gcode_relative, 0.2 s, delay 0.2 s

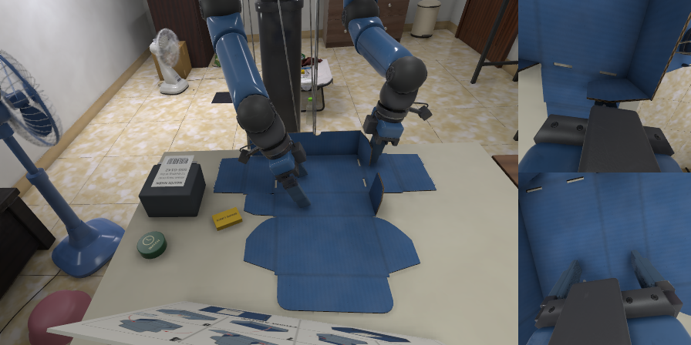R 587 36 819, 1 42 -91, 100 -2 0, 94. L 487 223 821, -1 -16 -99, -100 2 1, 0. Base. Camera 1109 -7 1323, -75 -8 -65, -4 100 -8

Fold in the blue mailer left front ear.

T1 G91 G1 X0.0 Y0.0 Z0.0 A0.0 B0.0 C0.0 S94.0
T2 G91 G1 X-5.3 Y-17.3 Z-0.1 A0.0 B0.0 C0.0 S0.1
